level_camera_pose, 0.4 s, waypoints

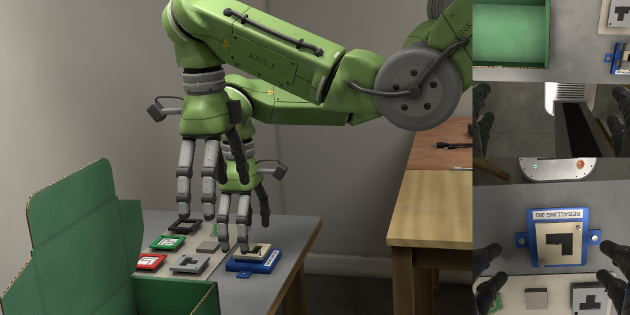R -23 438 1072, 0 100 0, -35 0 -94, 106, tips 18 -61 146, 18 61 147, -18 61 147, -18 -60 147. L -56 278 845, 0 100 0, 33 0 94, 126, tips 18 74 147, 18 -74 147, -18 -74 147, -18 74 147. Base. Camera 495, -2 26 96, 100 9 0
R494610518500600500465500406106t500500500i500500500m500500500r500500500 L486570461500600500533500594126t500500500i500500500m500500500r500500500 B500500500

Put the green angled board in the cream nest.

R483610539500600500463500407079t500510500i500481498m500481497r500519496
